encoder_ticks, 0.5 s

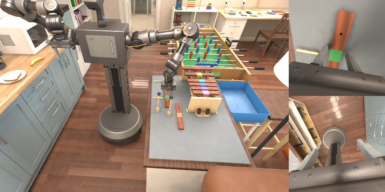R joints 139 25 -94 126 -75 46 -165, 358 -145 381, 0 0 -100, 0 -100 0, 110. L joints -19 110 -26 131 -41 -12 126, 248 513 32, 0 0 -100, -3 100 0, 50. Torso joints 747. Base. Camera 1196 444 866, -74 -9 -67, -12 99 0
3635,2337,984,3481,1189,2574,175,110,1828,3299,1749,3544,1576,1908,3483,50,747,0,0,2048

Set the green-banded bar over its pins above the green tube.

3634,2338,984,3481,1189,2574,174,110,1822,3297,1756,3544,1574,1906,3485,25,747,0,0,2048
